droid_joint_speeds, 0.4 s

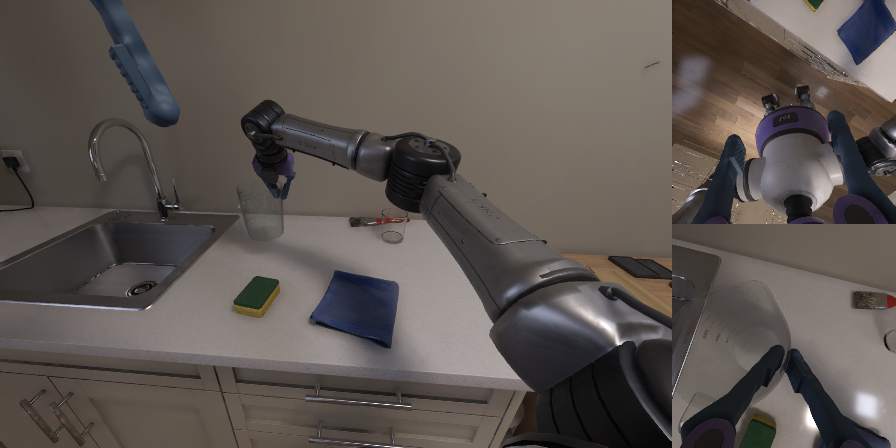R joints 105 31 -95 53 -107 84 68, 715 -377 189, 40 -30 -86, -71 -70 -8, 2. L joints 157 2 -106 72 -23 102 -112, 307 -32 416, 0 0 -100, 0 -100 0, 100. Torso joints 210. Camera 111 -59 421, 69 -58 -44, -64 -77 0

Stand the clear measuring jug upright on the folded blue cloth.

[0.08, 0.44, 0.01, 0.80, -0.03, 0.15, 0.33, 1.00, 0.00, 0.00, 0.00, 0.00, 0.00, 0.00, 0.00, 0.00, 0.000]
